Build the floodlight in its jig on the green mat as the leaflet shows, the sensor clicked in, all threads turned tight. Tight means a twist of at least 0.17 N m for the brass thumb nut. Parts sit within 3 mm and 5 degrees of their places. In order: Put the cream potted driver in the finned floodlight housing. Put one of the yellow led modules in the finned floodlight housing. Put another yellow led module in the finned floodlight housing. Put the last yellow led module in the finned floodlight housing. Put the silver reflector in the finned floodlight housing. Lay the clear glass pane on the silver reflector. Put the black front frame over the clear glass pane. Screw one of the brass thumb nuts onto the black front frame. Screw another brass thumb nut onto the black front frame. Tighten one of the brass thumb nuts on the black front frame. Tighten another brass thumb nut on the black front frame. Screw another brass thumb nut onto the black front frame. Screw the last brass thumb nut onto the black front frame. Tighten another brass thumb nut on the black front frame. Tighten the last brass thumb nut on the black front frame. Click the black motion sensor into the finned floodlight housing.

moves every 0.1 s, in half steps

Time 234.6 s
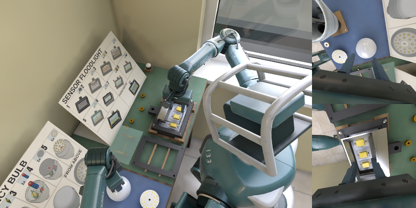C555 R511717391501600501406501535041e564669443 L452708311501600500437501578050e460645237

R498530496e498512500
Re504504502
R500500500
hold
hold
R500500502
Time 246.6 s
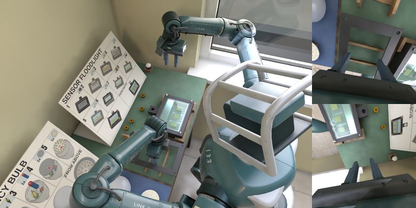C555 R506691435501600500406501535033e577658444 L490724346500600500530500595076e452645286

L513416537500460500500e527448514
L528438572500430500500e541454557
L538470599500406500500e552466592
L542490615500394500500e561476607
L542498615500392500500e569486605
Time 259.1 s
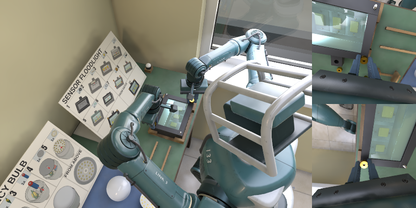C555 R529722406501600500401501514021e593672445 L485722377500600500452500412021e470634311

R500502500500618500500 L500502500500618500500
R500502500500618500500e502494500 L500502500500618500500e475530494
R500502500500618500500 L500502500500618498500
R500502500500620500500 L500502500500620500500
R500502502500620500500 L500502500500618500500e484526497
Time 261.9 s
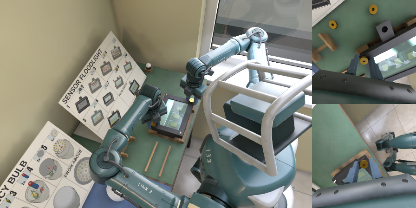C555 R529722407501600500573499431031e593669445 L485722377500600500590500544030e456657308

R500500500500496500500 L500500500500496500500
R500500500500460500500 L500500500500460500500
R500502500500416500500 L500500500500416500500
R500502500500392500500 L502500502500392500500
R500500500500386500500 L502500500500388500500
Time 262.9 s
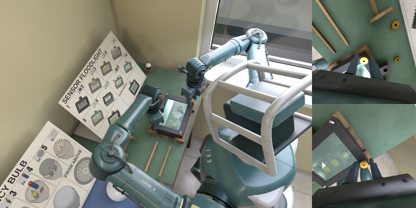C555 R529722407501600500559500581031e593671445 L485722377500600499445501583030e459650309

R500500500500386500500 L500498500500386500500
R500500500500386500500e502496500 L500500500500386500500
R500500500500386500500 L500500500500386500500
R500500498500384500500 L500500500500384500500
R500500498500384500500 L500500500500384500500e518468503
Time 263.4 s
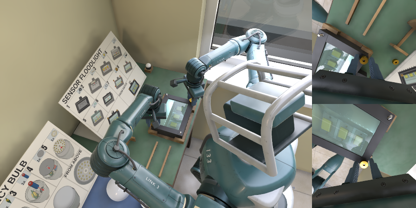C555 R529722406501600500457501590031e593671445 L485722377501600499400501491030e462644309

R500500500500386500500 L500498500500386500500
R500500500500386500500 L500498500500386502500
R500500500500386500500 L500500500500386500500
R500500500500386500500e500500500 L502500500500386500500
R502500500500386500500 L500500500500386500500
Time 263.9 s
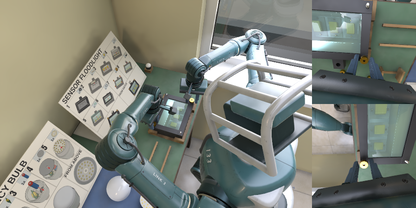C555 R529722406501600500400501506031e592672445 L485722377500600500460500408030e468636311

R502500500500386500500 L500500500500386500500
R500500500500386500500e500500500 L500498500500386500500
R500500500500388500485 L500498500500390500486
R500500500500424500500 L500500500500424500500
R500500500500468500500
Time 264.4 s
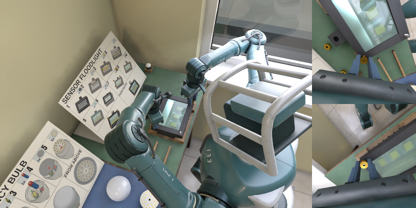C555 R529722406501600500431500427021e593672445 L485722377500600500544500410021e475629313

L500500500500494500500
R500500500500504500500 L500500500500504500500
R500500500500540500494 L500500500500540500494
R498500500500584500500 L500500500500584500500
R498500500500608500500e500494500 L500500500500608500500
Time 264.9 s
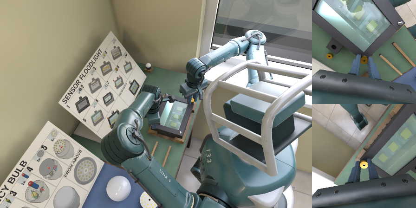C555 R529722406501600500409501460021e593673445 L485722377500600500505500400021e473631312

R500500502500614500500 L500500500500614500500
R500500502500616500500 L500500500500614500500e475528494
R500500502500614500500 L500500500500614500500
R500500502500614500500e502496500 L500500500500614500500
R500500502500616500500 L500500500500614500500
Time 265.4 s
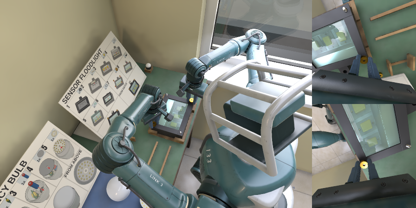C555 R529722406501600499421501561021e593672445 L485722377500600500415500447021e465639310

R500500502500616500500 L500500500500616500500
R502500502500616500500e502492498 L500500500500616500500
R502500502500614500500 L500500500500614500500e488522497
R502500502500614500500 L500500500500614500500
R502500500500616500500 L500500500500616500500
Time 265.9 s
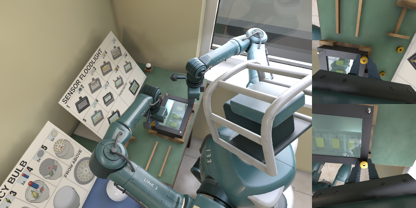C555 R529722406500600500515500599021e593671445 L485722377500600500413500549021e461646309

R502500500500616500500 L500500500500614500500
R502500500500614500500 L500502500498614500500
R502500500500614500500 L500502500498614500500e494518502
R502500500500616500500 L500502500500616500500
R502500498500614500500e500492500 L500502500500614498500
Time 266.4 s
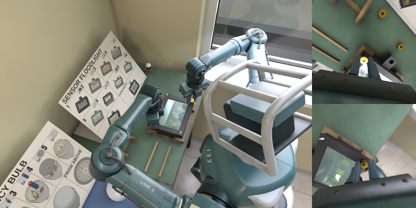C555 R529722407500600501594499534021e593671445 L485722377500600499502501600021e458652309

R502500498498614500500 L500502500500614498500
R502500498498616500500 L500502500500616500500
R500500500500616500500 L500502500500616500500
R500500498500612500500 L500502500500612500500e498510502
R500500498500576500500 L500500500500576500500
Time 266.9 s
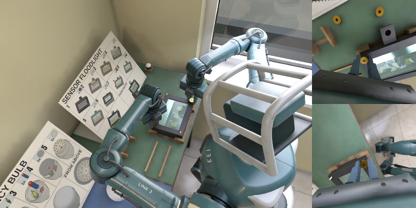C555 R529722407501600501577499437021e593670445 L485722377500600499586500550021e456657309

R500500500500532500500 L500500500500532500500
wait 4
R498500498
hold
hold
R500500500
hold
hold
hold
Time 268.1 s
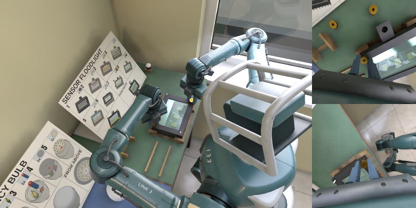C555 R529722407501600501573499432021e593670445 L485722377500600499589500545021e456657309

R500500500500500500510 L500500500500500500510
hold
hold
hold
R500500500500490500500 L500500500500490500500
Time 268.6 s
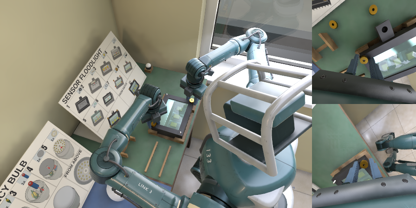C555 R529722407501600501574499432031e593670445 L485722377500600499589500545031e456657309

R498500500498448500500 L500500500500448500500
R496500500498406500500 L500500500500406500500
R498500500500388500500 L500500500500388500500
R500500498500386500500 L500500500500386500500e506480500
R500500500500384500500 L500500500500386500500
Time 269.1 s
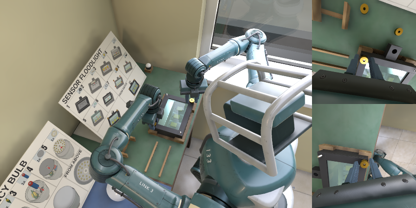C555 R529722406501600500599499515031e592671445 L485722377500600499521501598031e457654309

R500500500500386500500e502494500 L500500500500386500500
R500500500500386500500 L500500500500384500500
R498500500500386502500 L500500500500386500500e510476503
R500500500500384500500 L500500500500386500500
R500500500500384500500 L502500500500386500500
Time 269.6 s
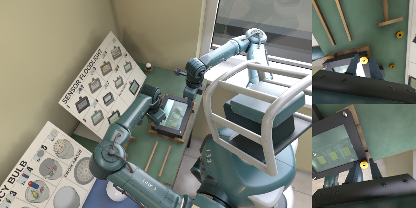C555 R529722406501600500534500594031e593671445 L485722377500600499424501565031e460649309

R500500500500384500500 L500500500500384500500
R500500500500386500500 L500500500500386500500
R500500500500386500500 L500500500500386500500e516470503
R500500500500386500500 L500500500500386500500
R500500500500386500500e500498500 L500498500500386502500
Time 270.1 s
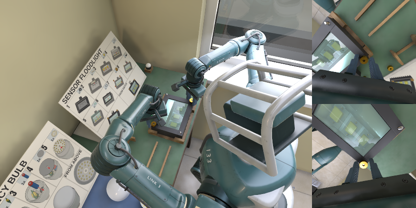C555 R529722406501600500434501575031e592672445 L485722377500600500406500465031e463642309

R500500500500384500500 L500500500500384500500
R500500500500386500500 L500500500500386500500
R500500500500386500500 L500500500500386500500
R500500500500386500500e500498500 L500500500500386500500e531466508
R500500500500384500500 L500500500500384500500
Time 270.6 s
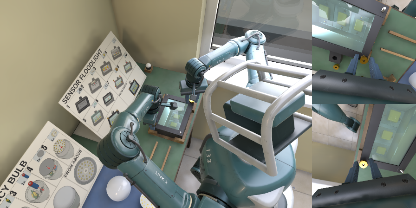C555 R529722406501600500402501478031e592673445 L485722377500600500486500401031e470634311

R500500500500386500500 L500500500500386500500
R500500500500398500486 L500500500500398500485
R500500500500438500500 L500500498500438500500
R502500500500478500500 L500500500500478500500
R500500498
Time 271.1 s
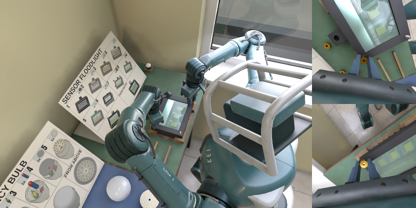C555 R529722406501600500432500427021e592673445 L485722377500600500545500411021e476629313

R500500498500510500500 L500500500500512500500
R500500498500552500494e500494500 L500500500500554500494
R500500498498594500500 L500500500500594500500
R500500498498612500500 L500500500500610500500
R498500498500616500500 L502500500500612500500
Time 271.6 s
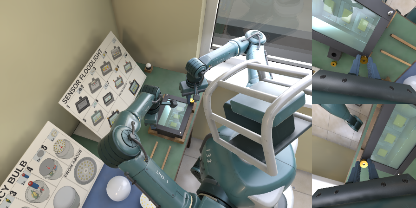C555 R529722406501600500401501486021e593673445 L485722377500600500478500402021e470633311

R498500498500616500500e500492500 L502500500500614500500
R498500498500616500500 L502500500500616498500
R498500498498616502500 L502500500500616498500
R496500498500616502500 L500500500500614500500e482524497
R496500500500616500500 L500500500500614500500
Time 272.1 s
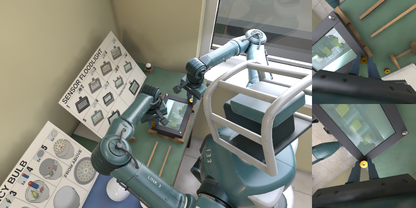C555 R529722406501600500440501580021e593672445 L485722377500600500404500473021e464641309

R496500500500616502500 L500500500500614500500
R498500500500616502500 L502500502500614498500
R498500500500616502500 L502500502500614498500
R498500500500616502500e500492500 L502500502500614500500e490522497
R498500502500616500500 L502500502500616500500
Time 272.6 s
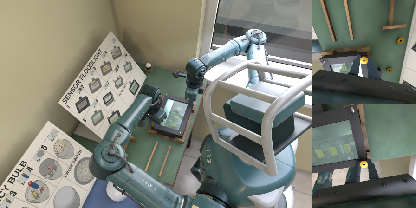C555 R529722406501600500541500591021e593672445 L485722377500600499429500571021e460649309

R498500502500616500500 L502500502500616498500
R498500502500616500500 L502500502500614498500e492518499
R498500500502616500500 L500500500500614498500
R500500502502616500500 L500500500500616500500
R500500502500616500500 L500500500500616500500
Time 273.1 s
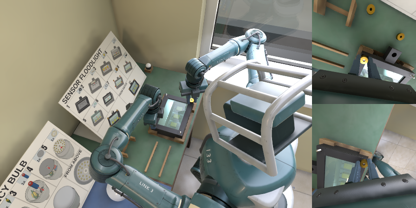C555 R529723406501600500600499507021e592671445 L485722377500600499529501596021e457654309

R500500502500614500500e502496500 L500500502500614500500
R500500500500614500500 L500500500500614500500
R502500500500604500500 L500500500500604500500e498508500
R502500500500562500500 L500500500500562500500
R502500500500522500500
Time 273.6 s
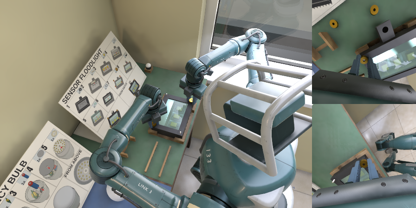C555 R529723406501600500574499433021e593671445 L485722377500600499589500545021e456658308

hold
L500500500500500500500
hold
R502500500500498500510 L500500500500500500510
hold
hold
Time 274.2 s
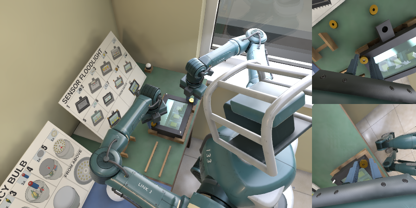C555 R529723406501600500574499432031e593671445 L485722377500600499589500545031e456658308

hold
R500500500500490500500 L500500500500490500500
R500500500500448500500 L502500500500448500500
R500500500500406500500e498494498 L502500500500406500500
R498500500502388500500 L500500500500390500500
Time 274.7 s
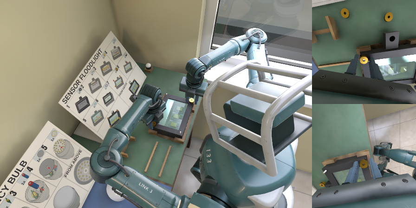C555 R529723406501600500596499473031e593671445 L485722377500600499559501581031e457657309

R498500500500386500500 L498500500500386500500
R500500500500386500500 L500500500500386500500e506478500
R500500500500386500500 L500500500500386500500
R500500500500386500500 L500500500500386500500
R500502500500386500500 L500500500500384500500
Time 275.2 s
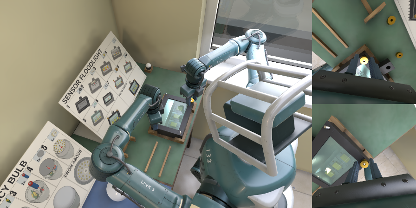C555 R528723406501600500570500572031e592671445 L485722377500600499458501591031e458652309

R500500500500386500500 L500498500500386500500e510474499
R500500500500384500500 L500500500500386500500
R500500500500386500500e502494500 L500500500500386500500
R500500500500386500500 L500500500500384500500
R500498500500384500500 L500500500500384502500
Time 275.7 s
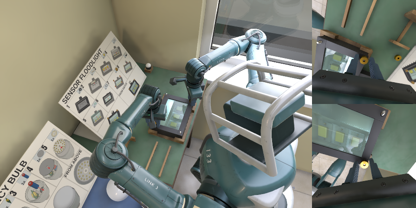C555 R529723406501600500471501596031e592671445 L485722377501600499400501506031e461646309

R500500500500384500500 L500500500500386502500e518470505
R500502500500386500500 L500500500500386500500
R500500500500386500500 L500500500500386500500
R500500500500386500500 L500500500500386500500
R500500500498386500500e502500500 L500498500500386500500
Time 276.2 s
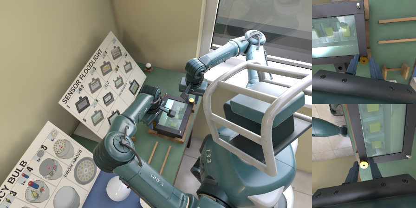C555 R529723406501600500402501520031e592673445 L485722377500600499447500415031e466638310

R500500500498386500500 L500498500500386500500
R500500500500386500500 L500500500500386500500e533464509
R500500500500384500500 L500500500500386500500
R500500500500396500482 L500500500500396500482
R500500500500438500500 L500500500500438500500
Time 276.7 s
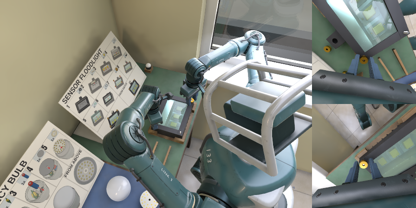C555 R529723406501600499430500429025e592673445 L485722377500600500542500409023e474630312

R500500500500478500500 L500500500500478500500
hold
R500500498500512500500 L502500500500512500500
R500500498500552500500e500490498 L502500500500552500500
R498500498500590500490 L502500500500590500490
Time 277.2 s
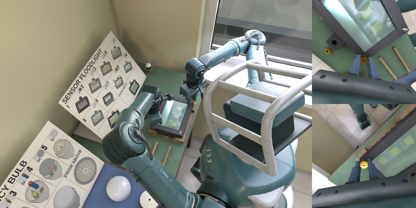C555 R529723406501600499416501445020e592673445 L485722377500600500522500402020e474630312

R498500498500608500500 L502500500500608500500
R498500500500612500500 L500500500500612500500
R500500500500614500500 L500500500500612500500
R500500500500612500500 L500500500500612500500
R500500500500610500500e500494500 L500500500500610500500e480524498
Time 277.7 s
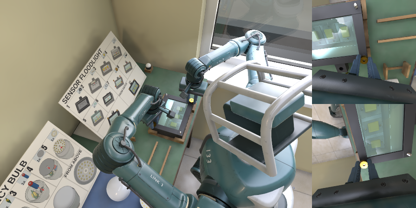C555 R529723406501600499410501544020e593673445 L485722377500600500427500431020e466639310

R500500500500612500500 L500500500500610500500
R500500500500612500500 L500500500500610500500
R500500500500610500500 L500500500500610500500
R500500500500610500500 L500500500500612500500
R500500500500612500500e498492498 L500500500500612500500
